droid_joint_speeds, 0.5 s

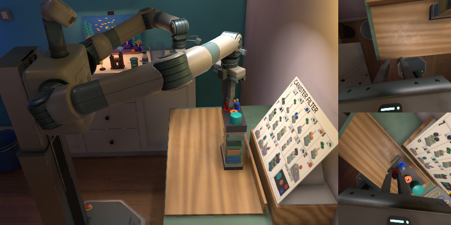R joints 108 6 -104 67 -69 86 21, 693 15 1064, 0 0 -100, 59 -81 0, 19. L joints 105 55 -92 120 102 -94 -112, 506 281 1050, 0 0 -100, 3 -100 0, 37. Torso joints 695. Base. Camera 513 -1119 1720, -5 85 -52, 100 2 -5

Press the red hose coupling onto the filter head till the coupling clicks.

[-0.04, 0.00, -0.02, 0.01, -0.03, -0.04, 0.01, 0.91, 0.00, 0.00, 0.00, -0.01, 0.00, 0.00, -0.01, 0.71, 0.000, 0.000, 0.000, 0.000]
